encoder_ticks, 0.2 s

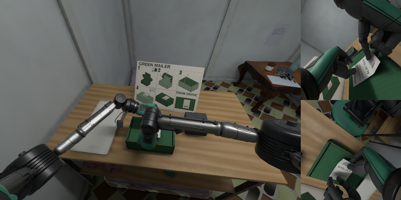R joints 65 17 -92 98 53 -79 -92, 415 42 110, 73 2 -68, -68 12 -72, 0, tips 15 43 124, 17 53 125, 7 45 63, -10 43 56, -22 42 51. L joints 33 25 -38 76 97 -63 -85, 490 24 114, 13 -43 -90, 6 90 -42, 10, tips 15 -29 124, 15 -64 125, 6 -44 74, -10 -40 66, -21 -39 59. Torso joints 335. Base. Head 7 41. Camera 103 10 637, 72 9 -69, 12 -99 -1
2792,2241,1005,3164,2656,1154,1006,0,15,43,124,17,53,125,7,45,63,-10,43,56,-22,42,51,2428,2334,1615,2910,3147,1332,1081,10,15,-29,124,15,-64,125,6,-44,74,-10,-40,66,-21,-39,59,335,0,0,2048,2128,2514

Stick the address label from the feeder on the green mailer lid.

2792,2241,1005,3164,2655,1154,1007,0,19,63,116,21,33,116,7,45,63,-10,43,55,-21,41,51,2425,2330,1615,2901,3146,1335,1071,10,15,-29,124,15,-65,125,6,-43,73,-10,-40,65,-21,-39,59,335,0,0,2048,2128,2514
